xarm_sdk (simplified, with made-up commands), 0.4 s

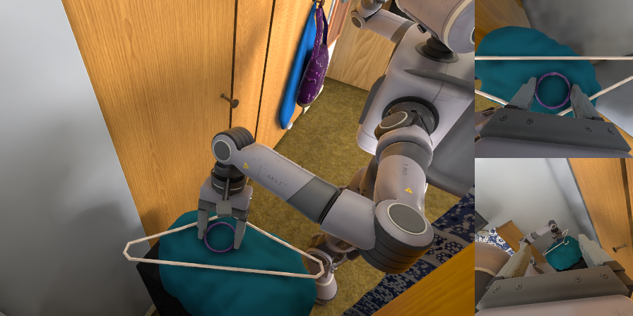R 271 -1 1371, 20 98 -7, 91 -21 -35, 94. L 289 601 1059, -12 36 -93, 96 29 -1, 68. Camera 126 854 1642, 32 -59 -74, -85 -53 5
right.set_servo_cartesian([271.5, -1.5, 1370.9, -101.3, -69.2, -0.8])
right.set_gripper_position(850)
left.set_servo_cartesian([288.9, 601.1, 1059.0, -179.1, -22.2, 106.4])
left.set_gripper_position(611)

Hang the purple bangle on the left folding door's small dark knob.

left.set_servo_cartesian([308.7, 568.2, 1118.4, -186.3, -21.5, 109.6])
left.set_gripper_position(522)
